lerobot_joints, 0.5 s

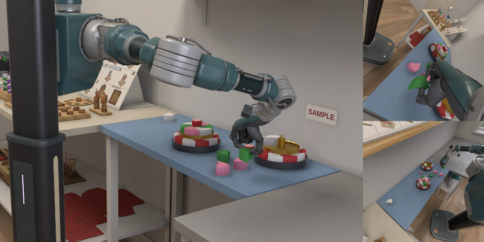R joints 92 126 -108 100 127 -73 -109, 197 -509 876, 15 -3 -99, 36 93 3, 16, tips 17 24 107, 17 67 108, 6 44 68, -10 40 60, -21 40 55. Torso joints 672. Base. Camera -1096 -1002 1307, 85 46 -24, 48 -87 3
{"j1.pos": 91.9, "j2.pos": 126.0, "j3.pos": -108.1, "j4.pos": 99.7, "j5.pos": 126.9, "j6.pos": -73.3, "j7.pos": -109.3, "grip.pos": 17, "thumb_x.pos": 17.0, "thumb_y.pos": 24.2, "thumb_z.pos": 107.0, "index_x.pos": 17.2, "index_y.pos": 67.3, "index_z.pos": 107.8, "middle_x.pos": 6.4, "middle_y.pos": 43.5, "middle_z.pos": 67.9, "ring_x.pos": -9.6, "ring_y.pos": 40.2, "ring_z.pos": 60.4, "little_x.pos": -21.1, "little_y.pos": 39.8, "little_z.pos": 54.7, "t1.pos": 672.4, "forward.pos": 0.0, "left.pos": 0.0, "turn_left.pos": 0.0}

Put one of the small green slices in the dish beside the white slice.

{"j1.pos": 91.0, "j2.pos": 111.7, "j3.pos": -103.0, "j4.pos": 95.5, "j5.pos": 126.8, "j6.pos": -65.6, "j7.pos": -92.1, "grip.pos": 1, "thumb_x.pos": 17.7, "thumb_y.pos": 31.9, "thumb_z.pos": 103.8, "index_x.pos": 18.2, "index_y.pos": 59.6, "index_z.pos": 105.2, "middle_x.pos": 6.4, "middle_y.pos": 44.1, "middle_z.pos": 63.0, "ring_x.pos": -10.1, "ring_y.pos": 41.5, "ring_z.pos": 56.7, "little_x.pos": -21.2, "little_y.pos": 40.9, "little_z.pos": 51.9, "t1.pos": 672.4, "forward.pos": 0.0, "left.pos": 0.0, "turn_left.pos": 0.0}
